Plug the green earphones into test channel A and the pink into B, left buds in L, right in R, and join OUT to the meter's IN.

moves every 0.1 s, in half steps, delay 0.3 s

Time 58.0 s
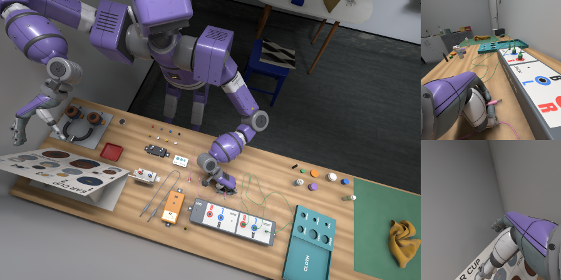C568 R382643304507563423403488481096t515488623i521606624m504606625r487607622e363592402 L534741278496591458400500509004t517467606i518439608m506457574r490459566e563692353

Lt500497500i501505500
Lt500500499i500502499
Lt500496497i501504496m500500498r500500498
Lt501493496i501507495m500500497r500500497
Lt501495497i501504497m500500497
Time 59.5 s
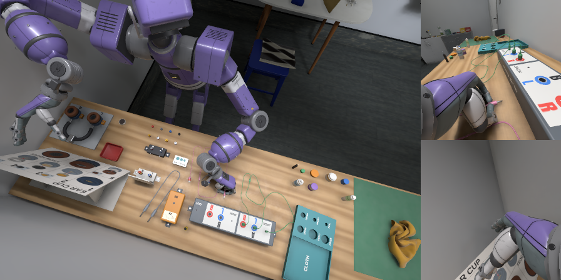C568 R382643304507563423403488481096t515488623i521606624m504606625r487607622e363592402 L534741278497591458401501510000t517465606i519446608m506457566r490458559e563692353

L500470496509526471500
L500470494509526471500
L500470494508526469500
L501472492508526471500
L501472492509526471500
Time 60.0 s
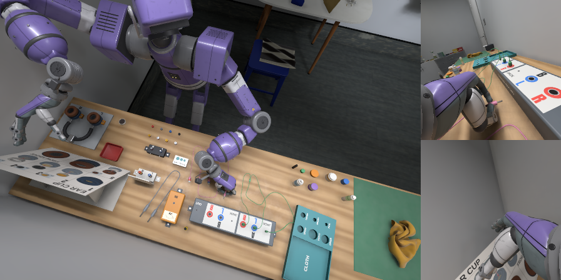C568 R382643304507563423403488481096t515488623i521606624m504606625r487607622e363592402 L535735278509593464407521530000t517465606i519446608m506456565r490458557e565688350

L502472490509526471500
L500472489508526469500
L501472487508526469500
L502472486508526471500
L502474484509526471500
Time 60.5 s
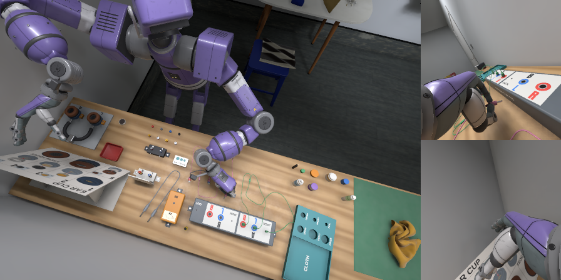C568 R382643304507563423403488481096t515488623i521606624m504606625r487607622e363592402 L536727276526591467424540552000t517465606i519446608m506456565r490458557e566684347

L502476484508526471500
L501476481508526471500e510474491
L501478481508526471500
L503478477509526471500
L502482479509526471500i501504497
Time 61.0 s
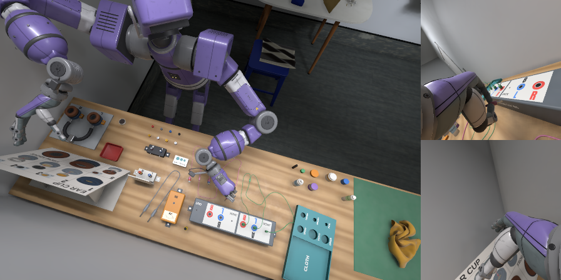C568 R382643304507563423403488481096t515488623i521606624m504606625r487607622e363592402 L537720272542584466451552570000t517465606i519446608m506456565r490458557e568679345

L503482477508526471500t501496498
L503484476508526471500i501504498
L504486474509526471500
L505488472509526471500
L502490473508526471500
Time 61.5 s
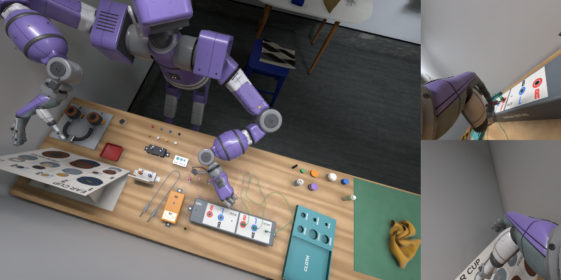C568 R382643304507563423403488481096t515488623i521606624m504606625r487607622e363592402 L538714266554574461484555582000t518465606i519446608m506456565r490458557e571673344

L502494473508526471500t501494498i501505497m500500499
L505496472508526471500t500496498i500504497
L505500472509526471500
L505502472509526471500
L502506473508526471500t501495497i501505497
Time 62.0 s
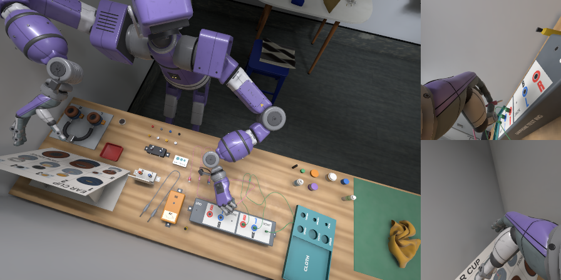C568 R382643304507563423403488481096t515488623i521606624m504606625r487607622e363592402 L539711260562563453514550586000t518465606i519447608m506456565r490458557e573669344

L502512473508526471500t501496498i501504498
L503516476509526471500t501495498i501505497m500499499r500499499
L504518480509528471500i501504498
L502520484509526471500i501505497
L501524487508526471500t500496498i501504498
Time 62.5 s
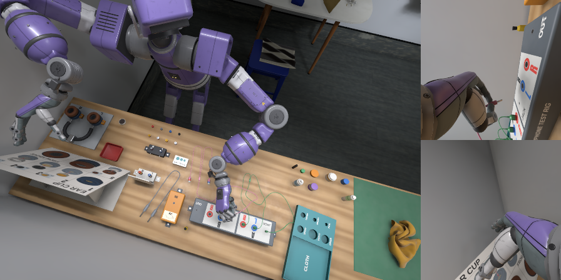C568 R382643304507563423403488481096t515488623i521606624m504606625r487607622e363592402 L540711251565549442547533582000t518465606i519446608m506456564r490458557e574667344

L500522494507524473500
L501518498507522477500m500501501r500501501
L501512498506514485500e503490497
L501510498503508493500
L498506499502504496500
